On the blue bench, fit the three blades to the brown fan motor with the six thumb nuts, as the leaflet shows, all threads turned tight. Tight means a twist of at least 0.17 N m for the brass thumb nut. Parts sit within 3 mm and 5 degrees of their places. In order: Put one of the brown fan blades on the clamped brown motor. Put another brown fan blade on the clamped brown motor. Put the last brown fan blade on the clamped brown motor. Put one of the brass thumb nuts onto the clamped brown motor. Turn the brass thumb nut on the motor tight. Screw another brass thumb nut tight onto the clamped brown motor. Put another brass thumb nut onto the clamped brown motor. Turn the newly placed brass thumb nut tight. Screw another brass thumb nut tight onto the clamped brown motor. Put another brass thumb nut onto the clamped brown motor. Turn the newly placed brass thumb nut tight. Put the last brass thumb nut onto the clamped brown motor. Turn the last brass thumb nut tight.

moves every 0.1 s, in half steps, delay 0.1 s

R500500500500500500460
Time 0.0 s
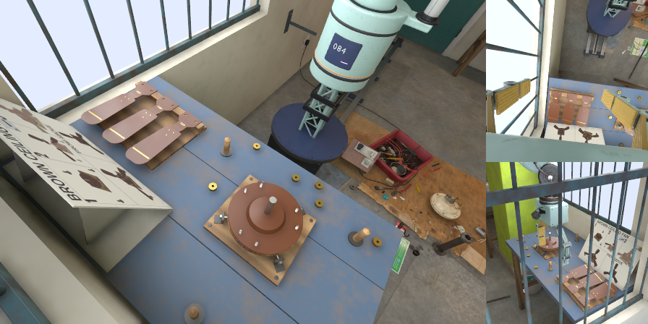C554 R466567448500600500580500440176e553411484

R499506493500500500460
R501516484500500500460
R500536464500500500460
R501556443500500500460
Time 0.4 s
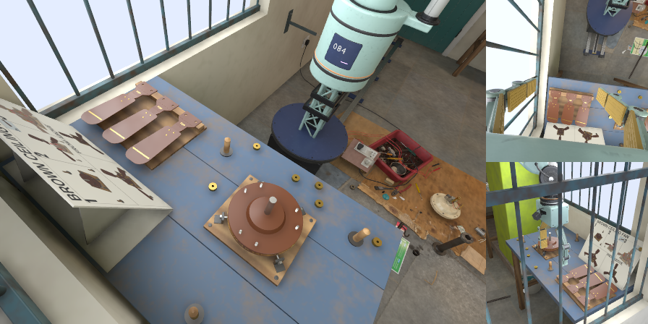C554 R466569446500600500580500440149e552412483

R501574426500500500460
R501584413498500501460
R501588410498502501460
R502590408498502501460
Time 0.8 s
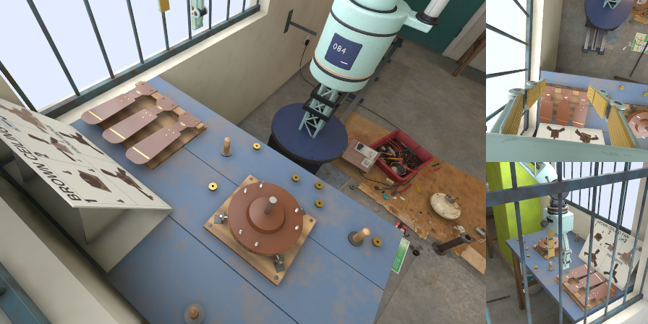C554 R467586430501600501580500440106e545421472

R502590408497502502460
R500590409497502502468
R500590409497502502500
R500590409495502504500
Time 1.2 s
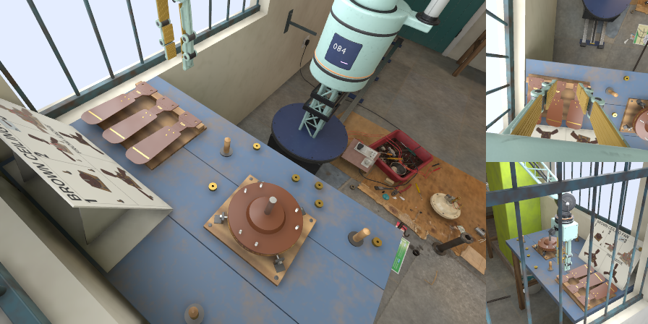C554 R467605410501600502579500438052e537435456

R501588413495502504500
R500584419
R502576430
R501560446
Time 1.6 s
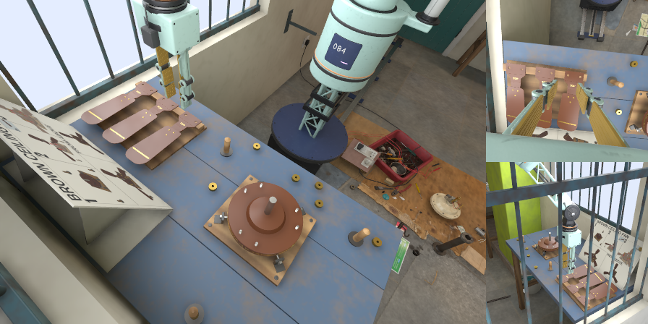C554 R467624392501600502578500437052e531451440

R499544466
R498530484
R499516496
hold
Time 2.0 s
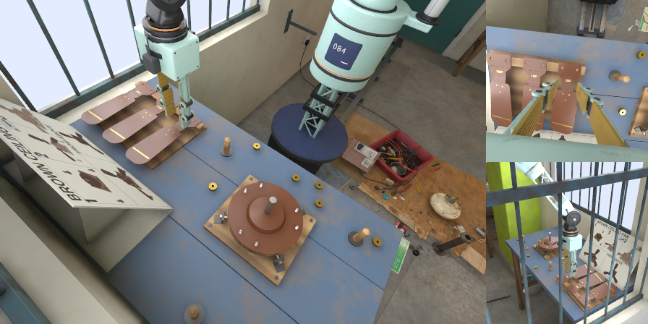C554 R467633386501600501578500437052e529460433

hold
hold
R500500500
hold
hold
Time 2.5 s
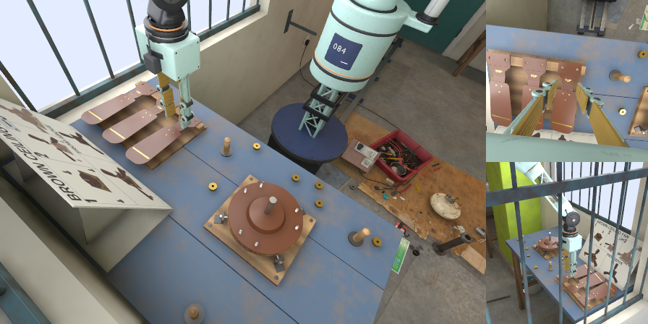C554 R467633385500600500578500438052e529460434

R502512499
R500526497
R500536497
R500536500
R500528500
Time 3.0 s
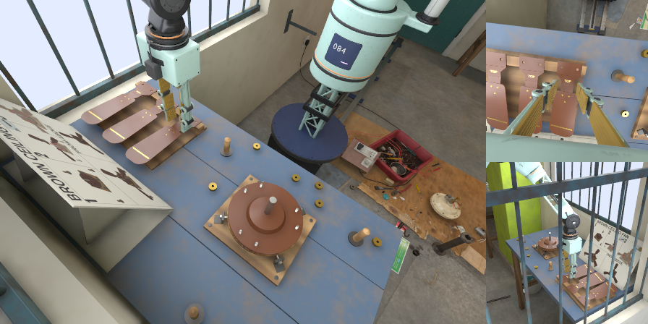C554 R467638385500600500578500438052e527464432

R499518498
hold
hold
R501500502
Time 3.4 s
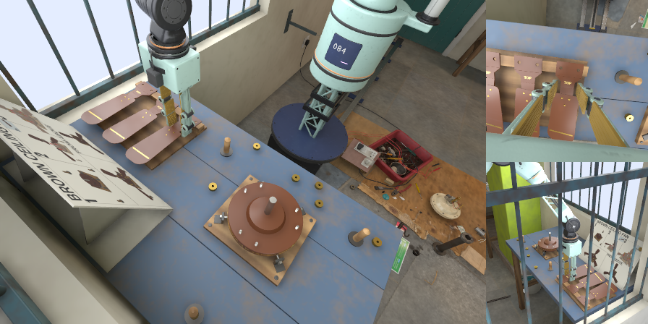C554 R467642385500600500578500438052e526466431

R501500502500500500460
R500500500500500500460
R500500500500500500460
R500500500500500500460
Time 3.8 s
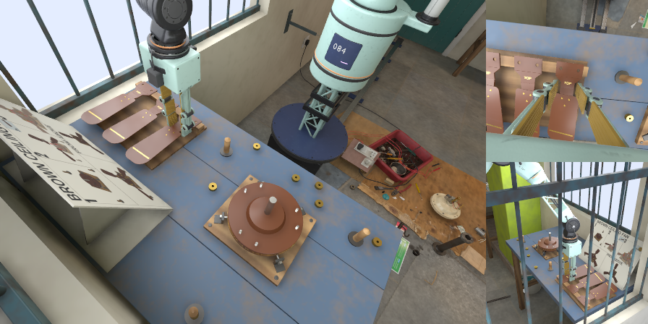C554 R467642385500600500578500438043e526466431

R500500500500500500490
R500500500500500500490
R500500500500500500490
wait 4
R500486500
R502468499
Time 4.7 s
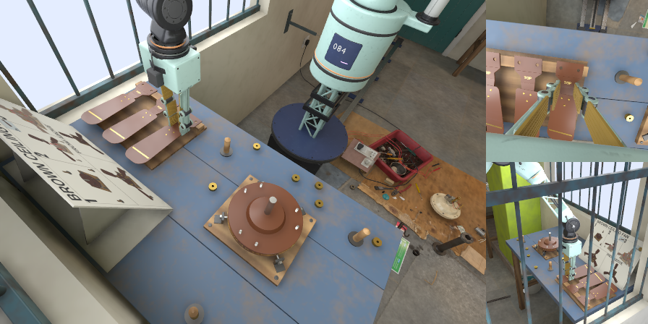C554 R467642385500600500578500438035e526465432

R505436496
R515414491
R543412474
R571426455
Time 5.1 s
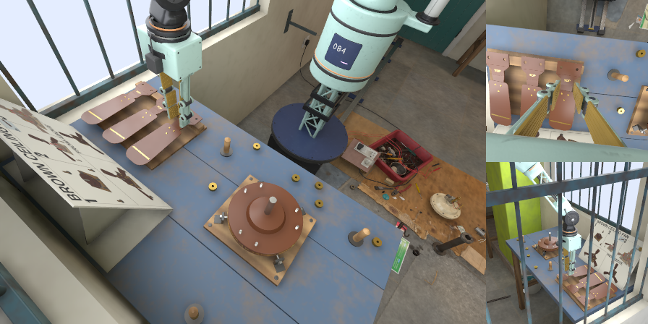C554 R469630384499600499578500437036e531457434

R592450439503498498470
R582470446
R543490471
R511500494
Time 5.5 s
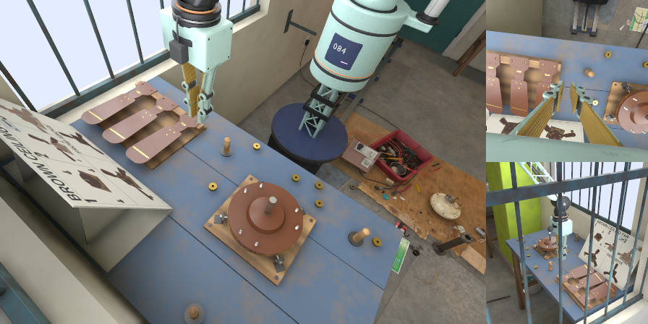C554 R486618374499600500578501438012e544447430

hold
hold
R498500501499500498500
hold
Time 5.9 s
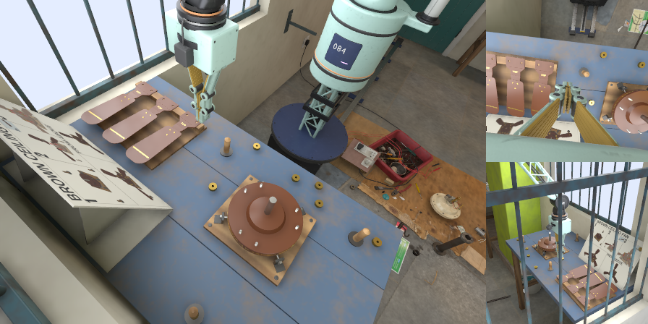C554 R487618373500600500578500438000e545447429

hold
R500490500500500500540
R498482501500500500540
R489484509500500500540
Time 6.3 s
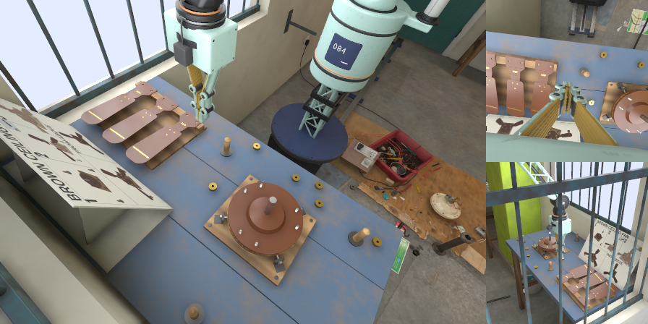C554 R487617373500600500578500438000e545446430

R475500517500500500540
R458524528500502500527
R446542535500504500500
R439554539500504500500
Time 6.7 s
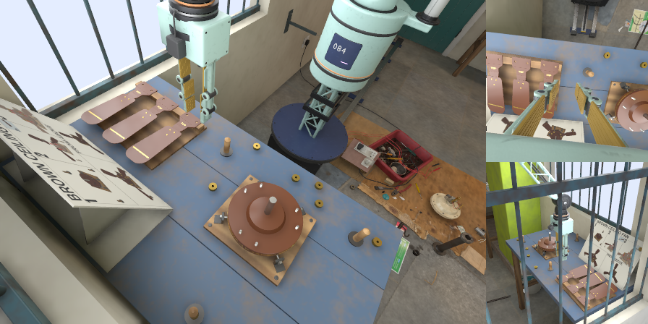C554 R482617376500600500578500438052e542447432

R444556536500504500500
R457552529
R469544522
R484528512
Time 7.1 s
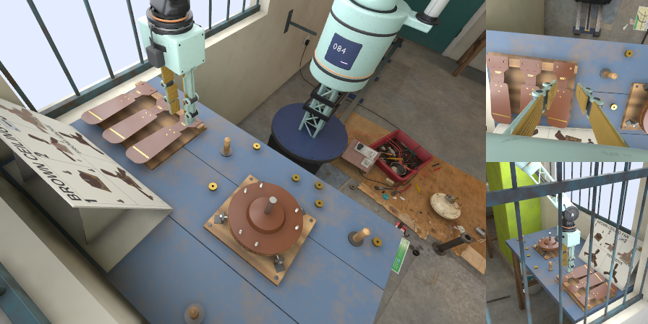C554 R469629384502600500576499436052e530458434

R494520505
hold
R500502500
hold
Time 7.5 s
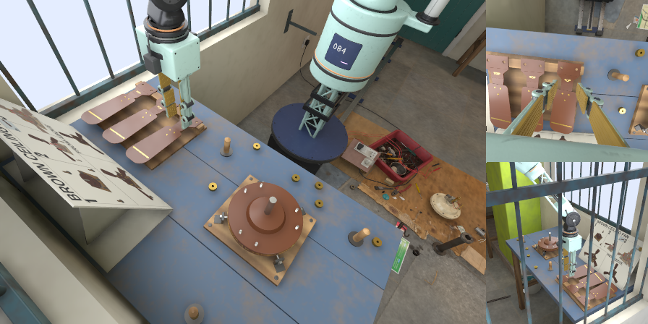C554 R468633385501600500577499436052e529460434

hold
hold
R500512500
R500526500
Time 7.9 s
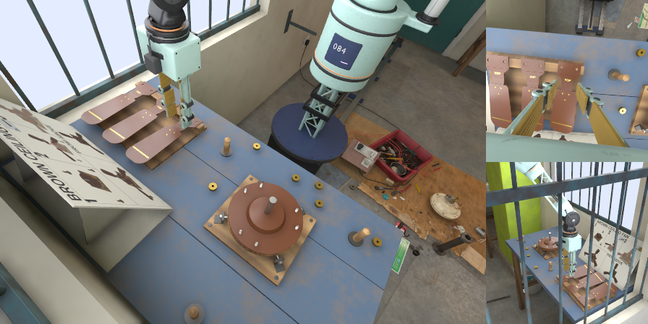C554 R468633385500600500577500436052e529460434

R500536500
R500534500
R500528500
R500518500
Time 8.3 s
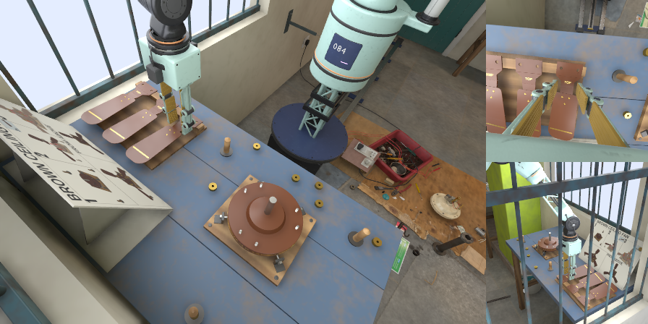C554 R468640385501600500577500436052e527464432

hold
hold
R500500500
R500500500498500501460
R500500500498500501460
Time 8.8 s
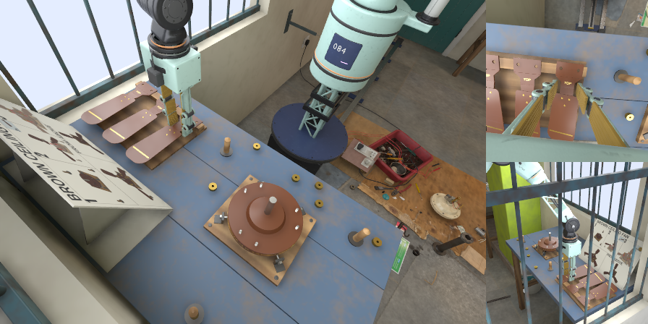C554 R468642385500600500577500436052e526465432

R500500500500500500460
R499500498500500500460
R500500500500500500463
hold
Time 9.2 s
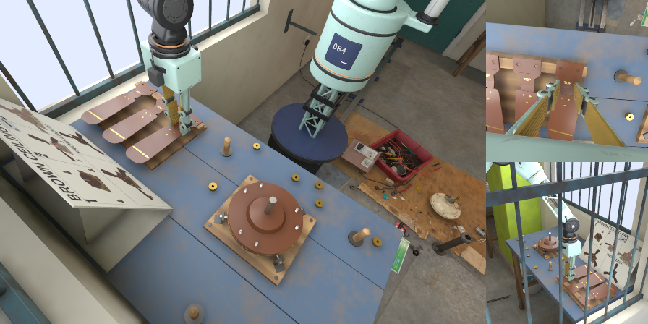C554 R468642385500600500577500436035e526465432

R500500500
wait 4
R500486500
R502468499
R505436496
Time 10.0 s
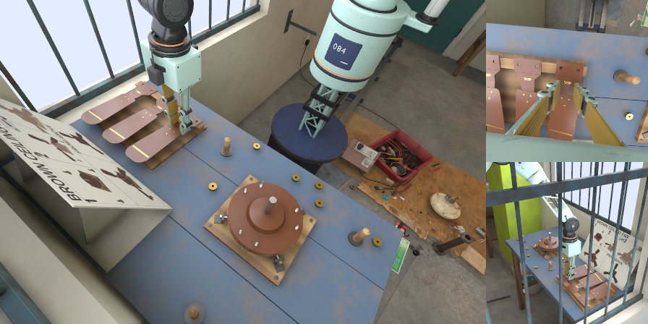C554 R468640385500600500577500436035e527465432

R515414491
R543412474
R571426455
R593450440503498498500
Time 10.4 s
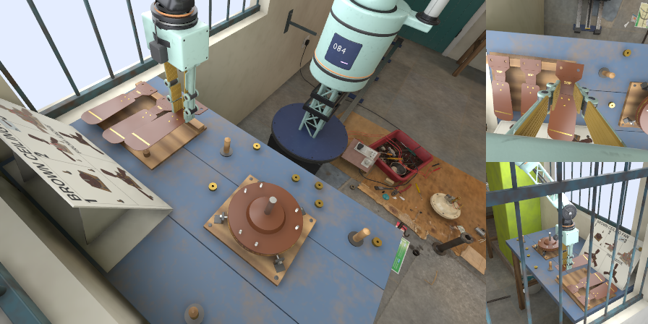C554 R477622380499600499576500436035e538450433

R600464430
R597478417500498497500
R587480407500496497500
R572480394
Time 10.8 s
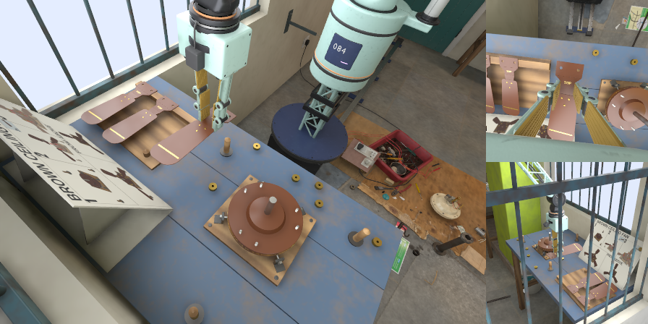C554 R495616366499600500577501437035e549445427

R557482385
R542482378498498497500
R530482375496496498500
R520482373494496499500
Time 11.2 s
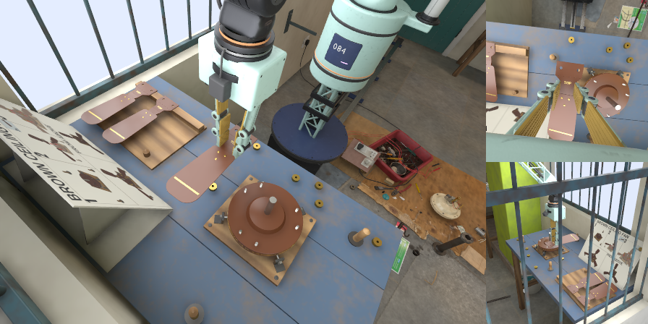C554 R507611338500600502579501438035e560452411

R515484372496496501500
R510488370
R508494370
R506508371494498502500
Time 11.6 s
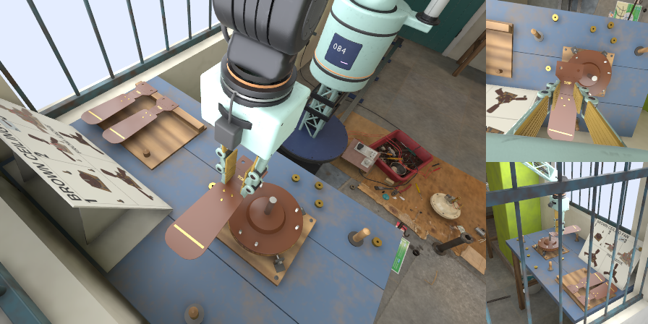C554 R510607314501600503580501440035e563463401

R505524377
R504550401
R502572430
R499578463
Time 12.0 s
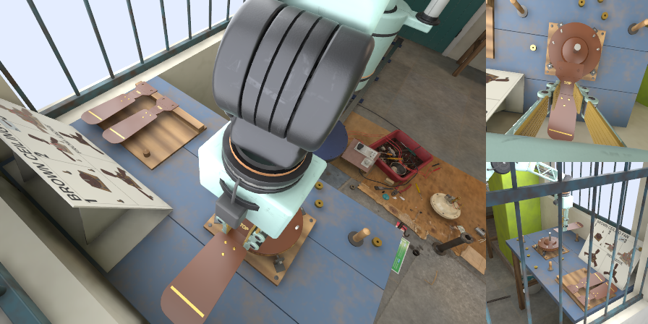C554 R511614291501600503580501441035e564486387

R497572487
R497550500
R498532501
R498512501
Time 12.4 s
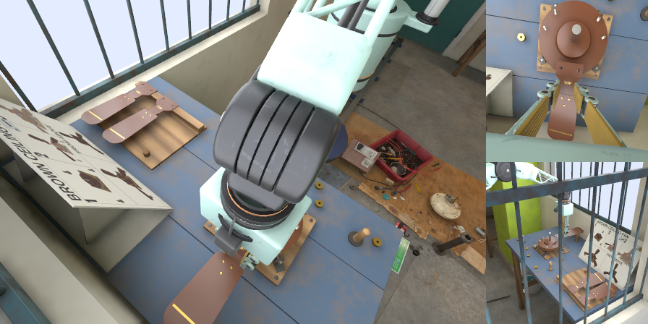C554 R511628288500600500580500441035e563496383

hold
hold
hold
hold
R499506498
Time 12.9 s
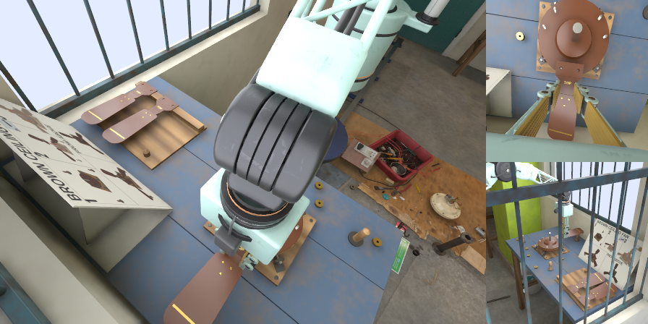C554 R511628288500600500580500441035e563496383

R499512498
R499518498500502500500
R499518498
R499516498
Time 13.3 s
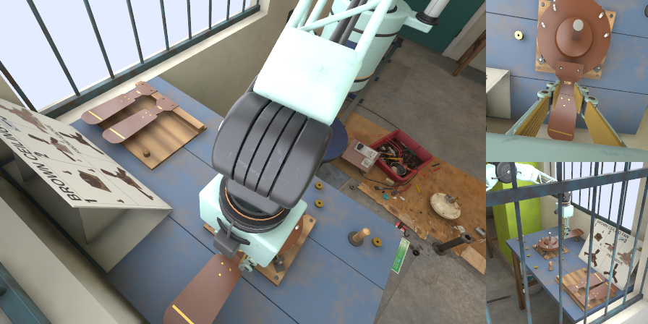C554 R511630288500600500580500440035e563498382

R500512500
R500506500
hold
hold
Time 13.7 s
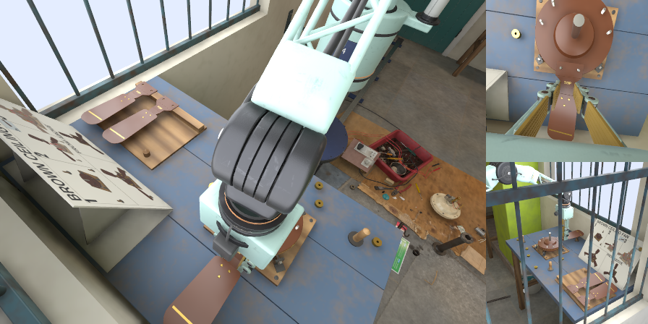C554 R511633287500600500580500440035e562500382

hold
R500502500500500500517
hold
hold
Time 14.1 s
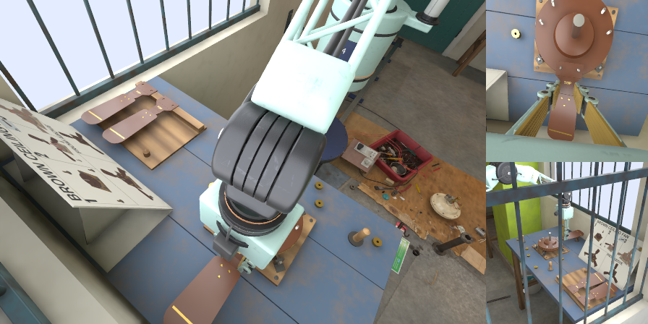C554 R511633287500600500580500440039e562500382

hold
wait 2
R501486502
R504472502500502500500
R521460504500506500500
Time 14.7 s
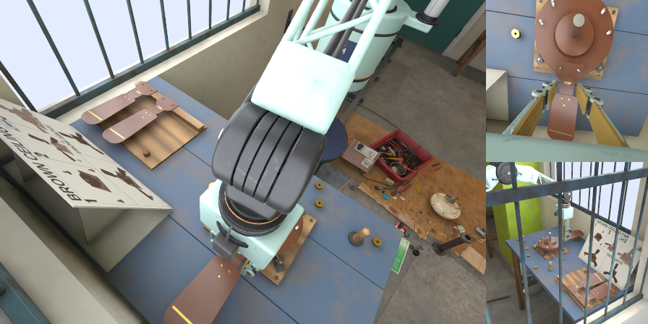C554 R511632288500600500580500440052e563498383

R546462507500512500500
R580466511500520500500
R606474516502526499484
R622482519502528499500
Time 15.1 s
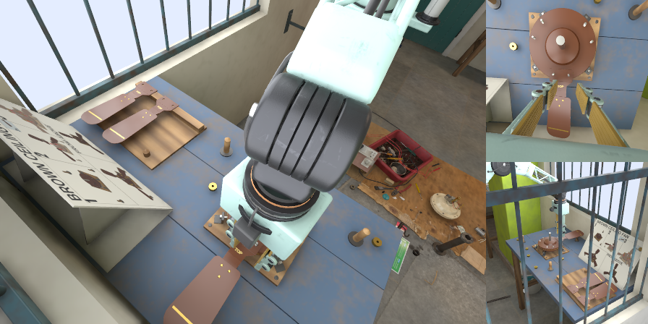C554 R520625289500600499574499433052e568487384

R624488520502528499500
R624490520503530498500
R624494520503530498500
R626494519503530498500
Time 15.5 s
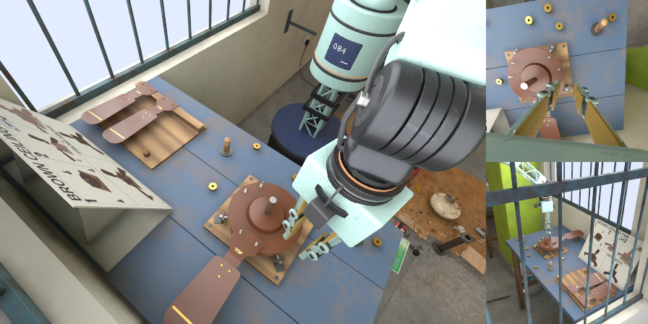C554 R550622294499600498555499417036e587468385

R626494519503530498500
R624498520504524495500
R624502520502518496500
R623510518503510498500
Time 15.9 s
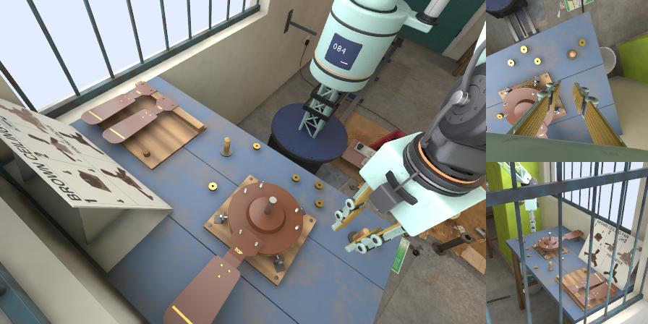C554 R577621298499600499537499407036e603459386

R620518518
R602536517
R581550513
R548560506
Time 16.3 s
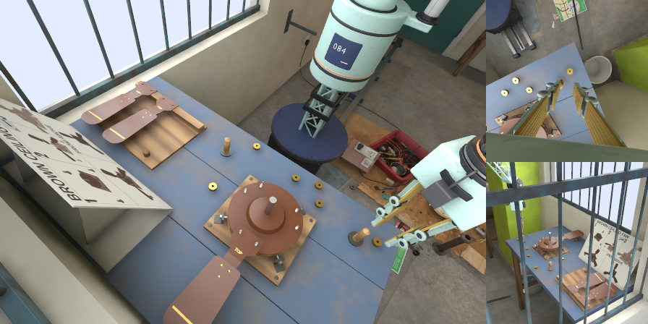C554 R598625302498600499535500406036e614457385

R518560501
R503546500
R500528500
R500512500
